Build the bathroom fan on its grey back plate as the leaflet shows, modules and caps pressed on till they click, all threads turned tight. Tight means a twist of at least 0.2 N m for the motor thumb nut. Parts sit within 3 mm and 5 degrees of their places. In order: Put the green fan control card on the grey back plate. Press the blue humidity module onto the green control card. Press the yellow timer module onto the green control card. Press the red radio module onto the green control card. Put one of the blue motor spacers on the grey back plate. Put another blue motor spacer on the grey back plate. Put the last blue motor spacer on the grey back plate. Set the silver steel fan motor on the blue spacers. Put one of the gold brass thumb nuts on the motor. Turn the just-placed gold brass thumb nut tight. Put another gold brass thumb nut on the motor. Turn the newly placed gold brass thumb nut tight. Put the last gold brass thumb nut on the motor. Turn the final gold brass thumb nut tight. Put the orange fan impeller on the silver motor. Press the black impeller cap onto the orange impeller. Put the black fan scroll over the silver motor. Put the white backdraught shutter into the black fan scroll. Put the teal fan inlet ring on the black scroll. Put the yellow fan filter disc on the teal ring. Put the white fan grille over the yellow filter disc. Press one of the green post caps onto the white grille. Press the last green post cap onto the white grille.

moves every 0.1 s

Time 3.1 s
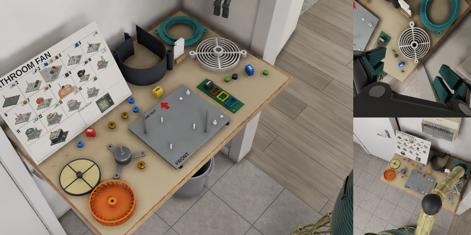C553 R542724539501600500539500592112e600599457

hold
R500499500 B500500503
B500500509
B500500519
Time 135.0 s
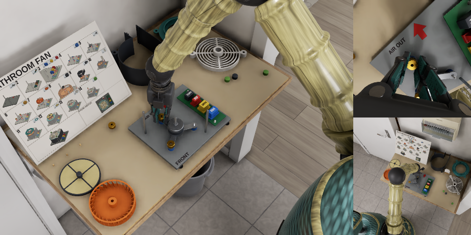C553 R486774456499600500596501472021e535613417

R499499500500554500500
R499499499500554499500
R499499499499554499500
R499499499499550500500e482508471
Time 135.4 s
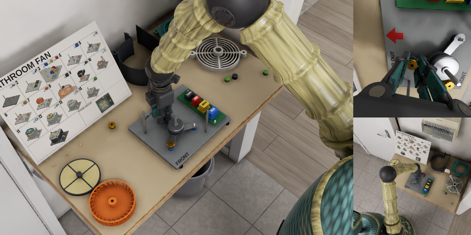C553 R486774456500600500544500410021e526616403

R499499500500530500500
R499499500500510500500
hold
hold
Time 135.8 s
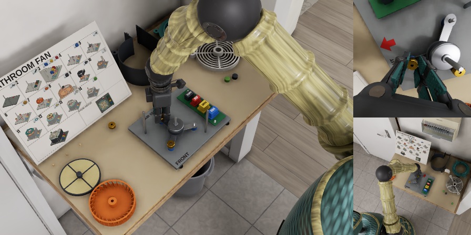C553 R486774456499600500517500402021e523617399

R500500500500500500500
hold
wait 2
R500500500500500500500
hold
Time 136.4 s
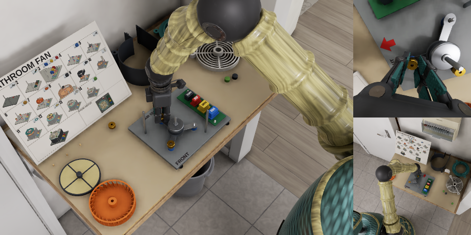C553 R486774456499600500516500401021e523617398

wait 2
R500499500500498500510
R499499499500493500505
R499499499500475500500
R500500500500456500500
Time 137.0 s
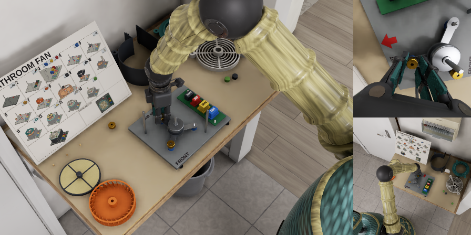C553 R486774456499600500534500406027e525616401

R501500501500447500500
R501500500501446500500
R500499499501446500500
R499499499500446500500
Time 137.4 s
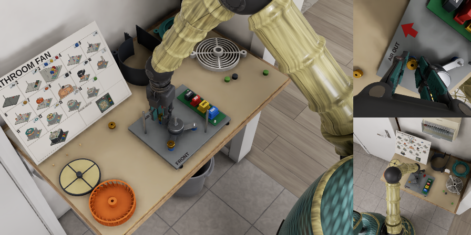C553 R486774456500600500592500461026e533613415

R500500500500446500500
R501501500500446500500e522500534
R500500499500446500500
R500499500500446500500
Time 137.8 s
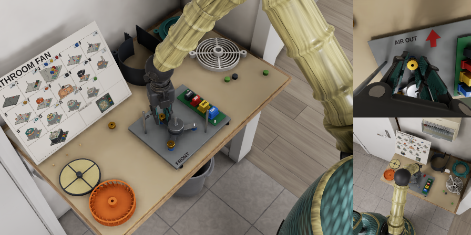C553 R486774456500600500591500542026e542613429

R500500500501446500500
R500500500501446500500
R501500499500446500500
R501500499500447500500e526512537
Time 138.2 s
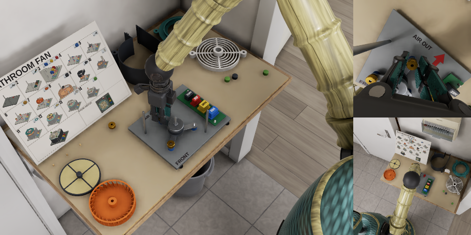C553 R486774456500600500530500595026e551616442

R500500500500447500500
R500500501500446500500
R500500500500446500500
R500500499500446500500
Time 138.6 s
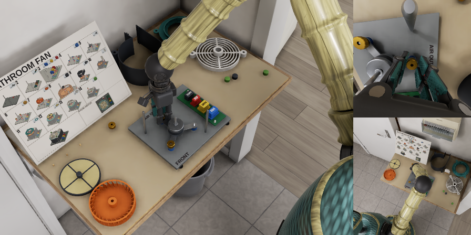C553 R486774456500600500450500587026e562623457

R500500499500446501500
R500500500500446501500
R500500500500446500500e520523528
R500500499500450500473
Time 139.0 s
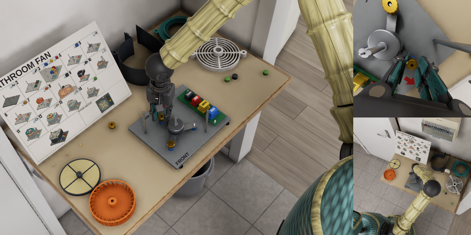C553 R486774456500600500402500522026e571632470

R500500500500470500500
R501500499500494500500
R500500499500522500500e494492492
R500500499500545500500
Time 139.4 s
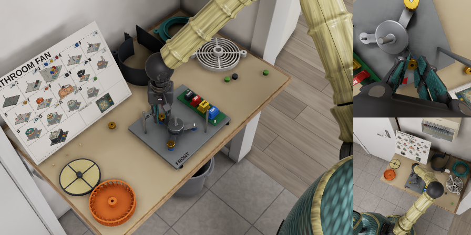C553 R486774456500600499400500509021e573634472

R500500499500554500500
R500500499500554500500e481479473
R500500499500554499500
R500500500500555499500
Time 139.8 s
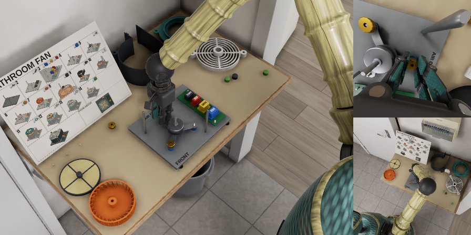C553 R486774456499600499439500579021e564624460

R500500499500555499500
R500500499500554499500e478485469
R500500500499554499500
R500500500499554499500
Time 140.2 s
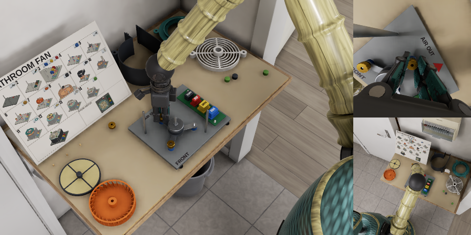C553 R486774456499600500518501598021e554617446

R500500500500554500500
R499499499500554500500
R499499499500554499500
R499499499500554499500
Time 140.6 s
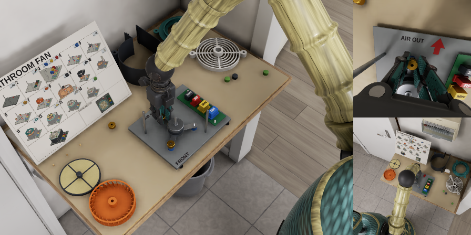C553 R486774456499600500585501553021e544614432

R499499500500554500500
R499499500500554500500e481499472
R500499500500554500500
R499499500499554500500
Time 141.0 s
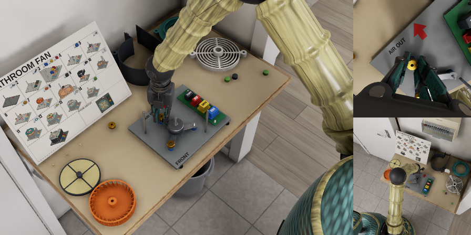C553 R486774456499600500596501472021e536613419

R499499499499554499500
R499499499500554499500
R499499499500554499500
R499499499500550499510
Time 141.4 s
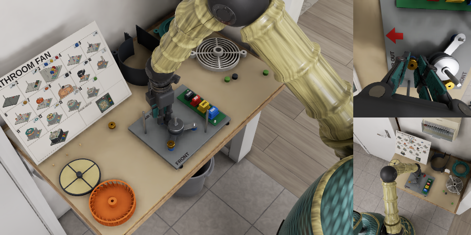C553 R486775456499600500544500410021e526615404

R499499500500530500506
R499499500500505500500
R501501500500477499500
R501501500500456500500
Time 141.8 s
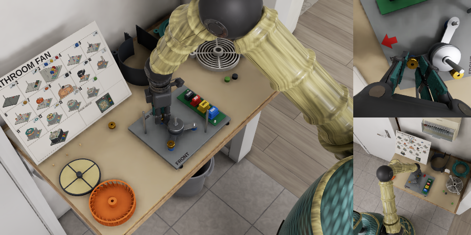C553 R486774456500600500533500406027e524616401

R501500500500447500500e523491536
R501499500501445500500
R500499499501445500500
R499499499500446500500
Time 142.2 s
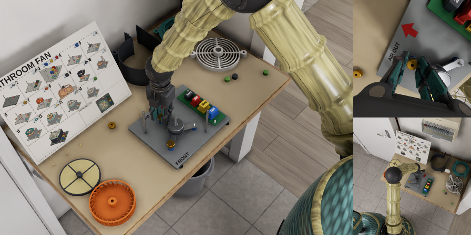C553 R486774456500600500592500461027e534613416

R500500499500446500500
R501500500500446500500
R501500500500446500500
R500500500500447500500e522504534
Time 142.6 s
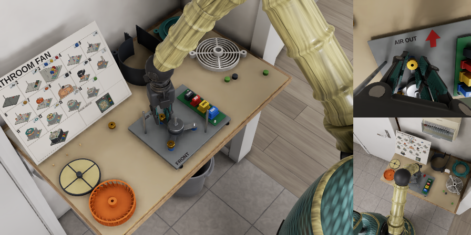C553 R486774456500600500591500542027e542613429

R500500500500446500500
R500500500500446500500
R500500499500446500500
R500500499501446501500e523511534
